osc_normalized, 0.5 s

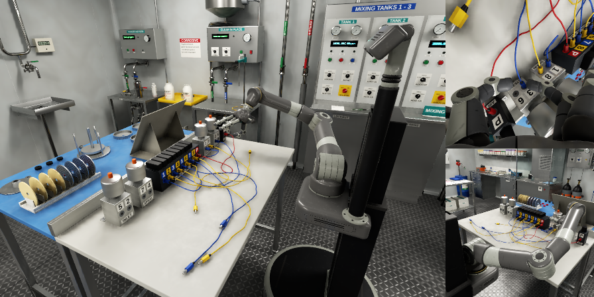R 630 -219 104, 38 41 -83, 39 74 55, 24, tips 0 -25 158, 30 124 157, 0 23 160, -30 125 157. Base. Camera 48 1048 668, 41 -81 -42, -90 -45 -2

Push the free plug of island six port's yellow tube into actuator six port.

[-0.295, 0.052, 0.037, -0.292, 0.165, -0.442, 0.69, 0.000, 0.000, 0.000, 0.000, 0.000, 0.000, 0.000, 0.000, 0.000, 0.000, 0.000, 0.000, 0.000, 0.000, 0.000]
